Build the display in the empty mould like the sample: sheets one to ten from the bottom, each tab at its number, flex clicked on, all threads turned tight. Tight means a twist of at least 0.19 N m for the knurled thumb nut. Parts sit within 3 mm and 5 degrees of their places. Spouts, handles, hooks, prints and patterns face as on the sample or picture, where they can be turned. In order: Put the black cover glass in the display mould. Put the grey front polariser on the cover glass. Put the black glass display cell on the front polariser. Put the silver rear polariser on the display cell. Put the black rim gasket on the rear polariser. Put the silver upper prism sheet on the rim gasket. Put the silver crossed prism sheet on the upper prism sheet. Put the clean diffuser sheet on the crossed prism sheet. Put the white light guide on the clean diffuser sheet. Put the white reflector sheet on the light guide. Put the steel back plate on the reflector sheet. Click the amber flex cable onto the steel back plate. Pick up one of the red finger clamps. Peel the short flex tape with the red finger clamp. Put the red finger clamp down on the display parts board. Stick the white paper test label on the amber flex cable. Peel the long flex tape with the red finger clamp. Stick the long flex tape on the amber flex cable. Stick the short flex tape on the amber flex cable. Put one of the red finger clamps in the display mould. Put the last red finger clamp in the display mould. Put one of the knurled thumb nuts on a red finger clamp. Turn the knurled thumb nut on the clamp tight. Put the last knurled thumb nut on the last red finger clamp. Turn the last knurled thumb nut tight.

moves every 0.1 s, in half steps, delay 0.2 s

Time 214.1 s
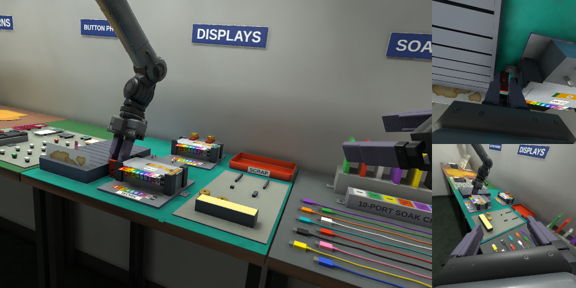C515 R555517348455526586577462552094e628463235 L434570431484592463592501462020e426452410

L496502491
L496502491
hold
hold
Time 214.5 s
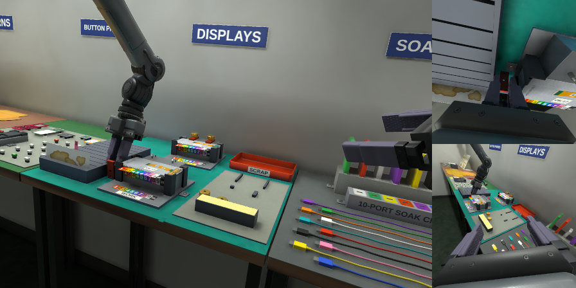C515 R555517348455526586577462552094e628463235 L433570429484592463592501462020e424451409

L495502489
L493502479
L489502470
L484502461
